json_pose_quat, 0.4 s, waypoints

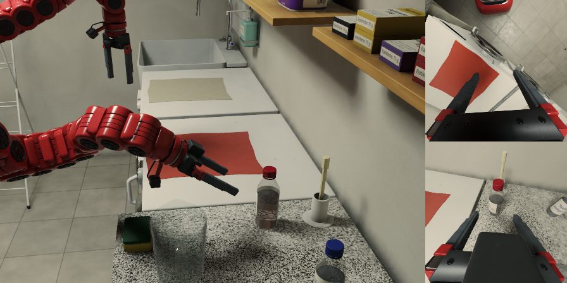R 512 -559 146, 63 -50 -60, -62 -78 0, 80. L 666 -27 250, 0 0 -100, 0 100 0, 80. Camera -188 -1060 688, 70 55 -46, 61 -79 0
{"right": {"position": [0.512, -0.559, 0.146], "rotation": [0.148, 0.844, -0.295, 0.423], "gripper": 0.080}, "left": {"position": [0.666, -0.027, 0.250], "rotation": [0.001, 0.000, -1.000, -0.001], "gripper": 0.080}}

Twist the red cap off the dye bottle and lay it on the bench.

{"right": {"position": [0.606, -0.635, 0.057], "rotation": [0.147, 0.845, -0.295, 0.422]}, "left": {"rotation": [0.001, 0.000, -1.000, 0.000]}}
